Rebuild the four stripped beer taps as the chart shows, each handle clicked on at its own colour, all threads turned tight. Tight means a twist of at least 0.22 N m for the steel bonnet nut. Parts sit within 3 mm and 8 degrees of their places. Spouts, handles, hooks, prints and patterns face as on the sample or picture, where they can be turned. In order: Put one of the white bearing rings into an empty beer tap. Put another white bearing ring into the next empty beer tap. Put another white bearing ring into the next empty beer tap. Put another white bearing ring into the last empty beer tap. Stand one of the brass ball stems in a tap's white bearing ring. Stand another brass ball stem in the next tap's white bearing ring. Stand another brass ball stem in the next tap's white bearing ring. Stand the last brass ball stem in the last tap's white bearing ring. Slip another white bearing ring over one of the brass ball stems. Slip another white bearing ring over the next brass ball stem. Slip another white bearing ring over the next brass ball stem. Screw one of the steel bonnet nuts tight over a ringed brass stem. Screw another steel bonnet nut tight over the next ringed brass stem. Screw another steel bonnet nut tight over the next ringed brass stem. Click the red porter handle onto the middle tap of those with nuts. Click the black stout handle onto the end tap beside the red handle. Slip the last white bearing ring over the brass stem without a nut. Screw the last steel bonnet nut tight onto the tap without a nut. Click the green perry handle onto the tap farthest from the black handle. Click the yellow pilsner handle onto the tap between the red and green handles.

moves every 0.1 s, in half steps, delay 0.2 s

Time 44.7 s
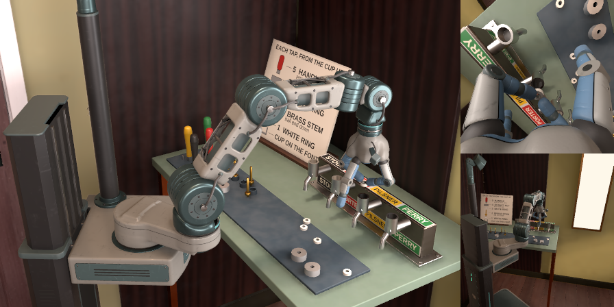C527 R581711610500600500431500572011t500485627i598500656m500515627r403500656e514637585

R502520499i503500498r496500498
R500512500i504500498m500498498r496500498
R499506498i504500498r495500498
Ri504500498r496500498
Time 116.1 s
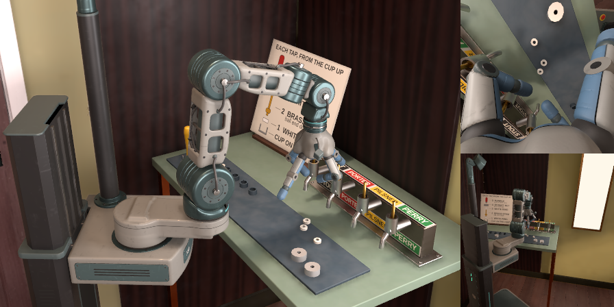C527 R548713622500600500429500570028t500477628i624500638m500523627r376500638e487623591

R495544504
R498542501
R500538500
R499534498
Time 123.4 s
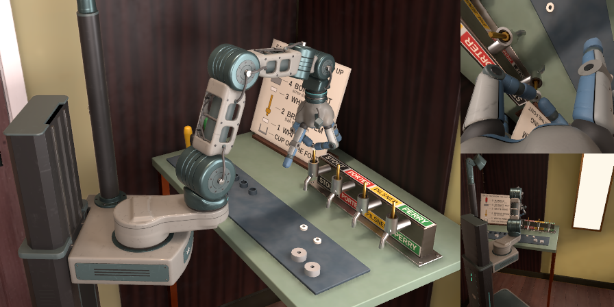C527 R553708657500600500431500572012t500485627i611500649m500515627r389500649e498627613

R500510500i499500500
R500510500
R500510500
R500510500
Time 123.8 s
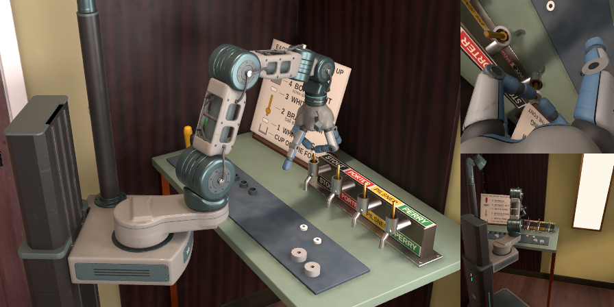C527 R553710657500600500431500572012t500485627i611500648m500515627r389500648e499627613

R499510498
R500510497
R502510499
R500510500
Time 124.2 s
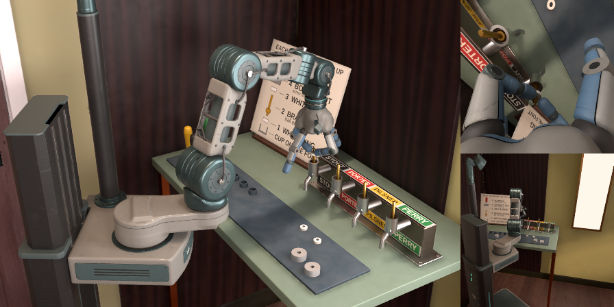C527 R553712657500600500431500572012t500485627i611500648m500515627r389500648e499628613

R500510500
R500510500
R500510500
R500510500
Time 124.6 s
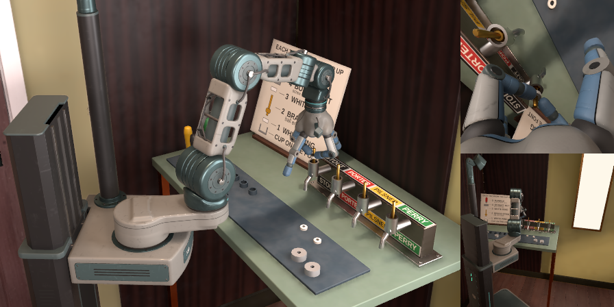C527 R553715657500600500431500572012t500485627i611500648m500515627r389500648e500628614

R499508498
R499508498
R500510500
R500512500
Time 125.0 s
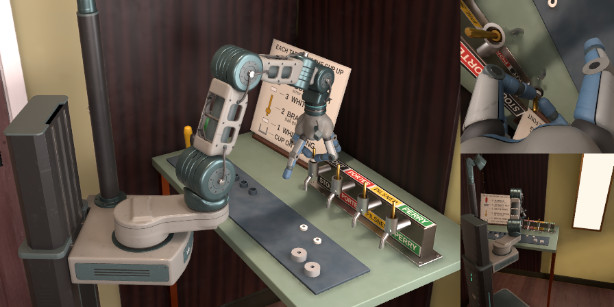C527 R553716657500600500431500572012t500485627i611500648m500515627r389500648e500628614

hold
hold
hold
Rt500501500m500499499
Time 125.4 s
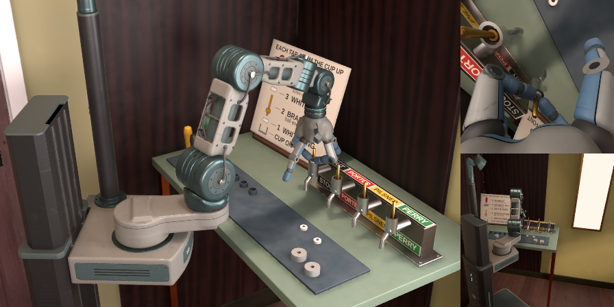C527 R553718657500600500431500572012t500485627i611500648m500515627r389500648e501628614

Rt500501500m500501500
Rt500498500m500502500
Rt500495500m500505500
Rt500492500i504500498m500507500r496500498
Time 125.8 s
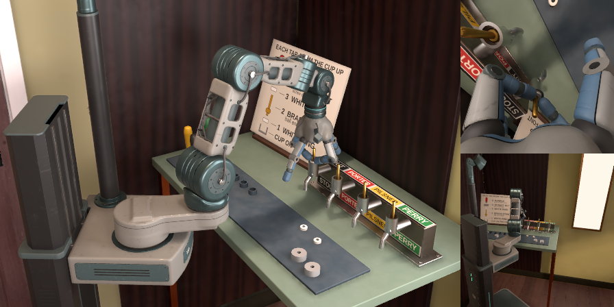C527 R553718657500600500431500572012t500485627i611500648m500516627r389500648e501628614

Ri508500495r492500494
Rt500496500i510500493m500504500r491500493
Ri509500493r492500493
Ri506500495
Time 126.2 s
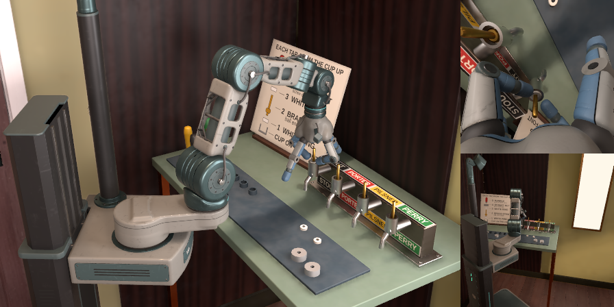C527 R553718657500600500431500572025t500478627i616500645m500522627r384500645e501628614

Ri504500496r496500496
R500492500
R500478500
R500458500
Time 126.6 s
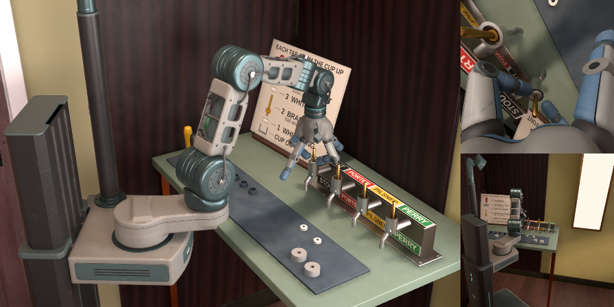C527 R553718657500600500431500572028t500477627i623500639m500523627r377500639e501628614

R500440500
R500426500
R499418498500502500500
R495428481500506500500
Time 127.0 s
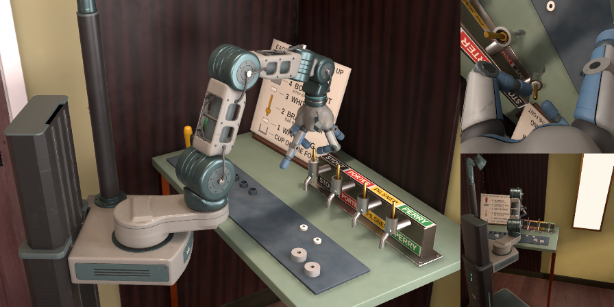C527 R553705657500600500431500572028t500477627i624500638m500523627r376500638e498627612

R489448452498512501500
R484472423498518501500
R477496405500522500500
R476516401500524500500e452490444
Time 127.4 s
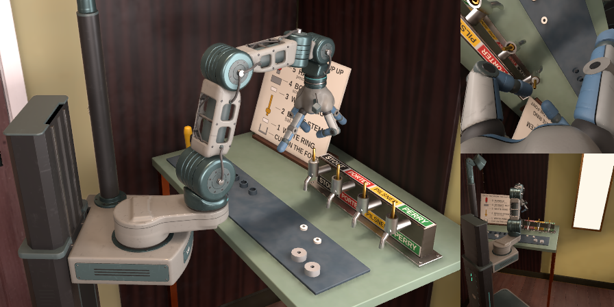C527 R552694650500600500436500577028t500477627i624500638m500523627r376500638e495625608

R476530401498526501500
R478544410498528501500
R481556415498528501500
R483572431500522500500
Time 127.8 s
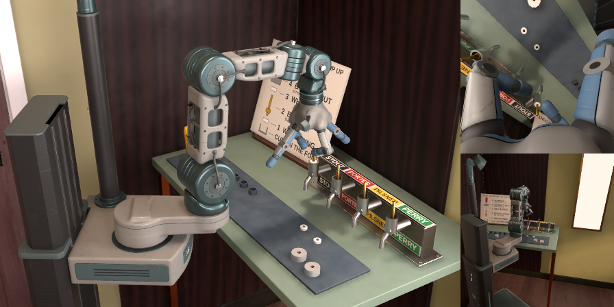C527 R547698629500600500451500587028t500477627i624500638m500523627r376500638e485623596

R489588455500518500500
R494596477498512501500
R498596491
R499586498
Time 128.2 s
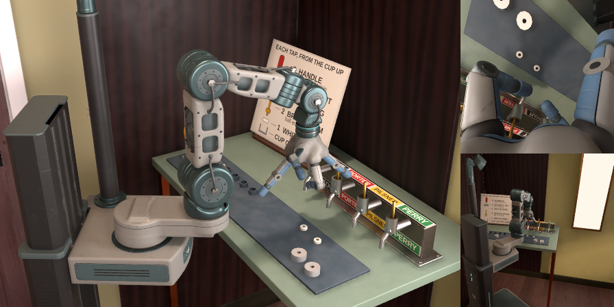C527 R544715616500600500466500594028t500477627i624500638m500523627r376500638e481623590

R500568500
R500550500500500497500
R500538500
R500524500
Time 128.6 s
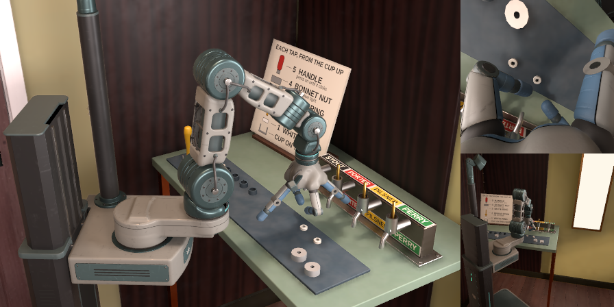C527 R543734615500600500467500594028t500477627i624500638m500523627r376500638e491624594

hold
hold
hold
hold
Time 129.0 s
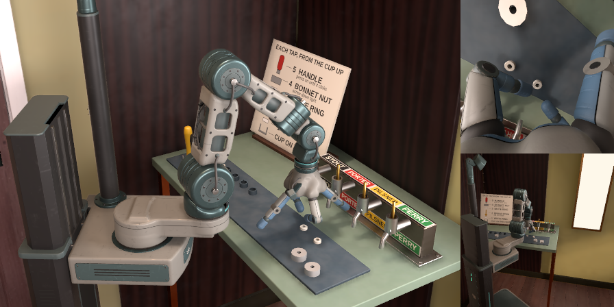C527 R543737616500600500467500594028t500477627i624500638m500523627r376500638e493624595

R498520501500500503500
R498538501498500504500
R501540502498500504500
R501534502500500503500
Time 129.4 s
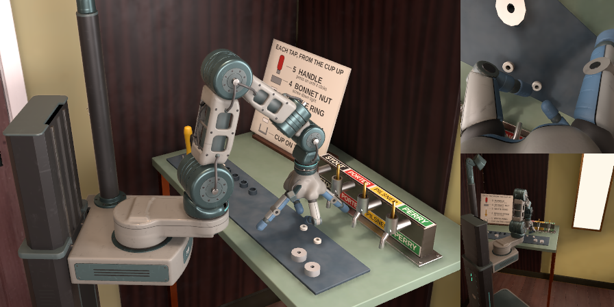C527 R543740616499600500467500594028t500477627i624500638m500523627r376500638e495625595

R500526500
R500520500
R499512498
R499510498
